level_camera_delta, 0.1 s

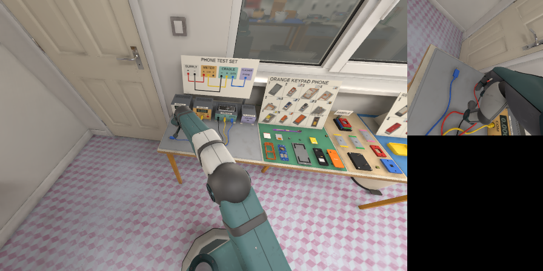R -123 610 516, 26 95 15, -74 10 67, 18, tips 17 24 107, 17 70 108, 6 44 74. Base. Head 64 52. Camera 696, 0 79 61, 100 0 0

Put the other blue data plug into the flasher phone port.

R490508495499523519501t501500500m500500500 B500500500
